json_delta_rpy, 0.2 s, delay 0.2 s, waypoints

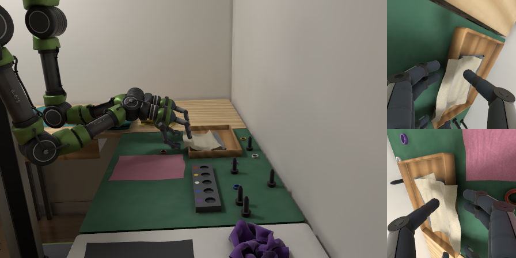R 595 45 48, 60 0 -80, -80 0 -60, 40, tips 0 -29 145, 12 28 147, -12 28 147. L 594 195 49, 60 0 -80, 79 16 60, 39, tips 0 29 145, 12 -27 146, -12 -28 146. Base. Camera 589 -1149 509, 4 94 -33, 100 -5 -2

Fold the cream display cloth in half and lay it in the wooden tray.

{"right": {"position": {"x": 5.4, "y": 2.1, "z": -7.6}, "rotation": {"roll": 0.1, "pitch": 1.8, "yaw": 0.0}, "grip": 0.32, "thumb": {"thumb_x": 0.0, "thumb_y": -0.3, "thumb_z": -0.1}, "index": {"index_x": 0.0, "index_y": -0.4, "index_z": -0.1}, "middle": {"middle_x": 0.0, "middle_y": 0.2, "middle_z": -0.1}}, "left": {"position": {"x": 3.8, "y": -0.2, "z": -5.7}, "rotation": {"roll": -0.2, "pitch": 1.9, "yaw": 0.0}, "thumb": {"thumb_x": 0.0, "thumb_y": 0.1, "thumb_z": 0.0}, "index": {"index_x": 0.0, "index_y": -0.2, "index_z": -0.1}, "middle": {"middle_x": 0.0, "middle_y": -0.3, "middle_z": -0.2}}, "base": {"forward": 0.0, "left": -0.4, "turn_left": 0.0}}
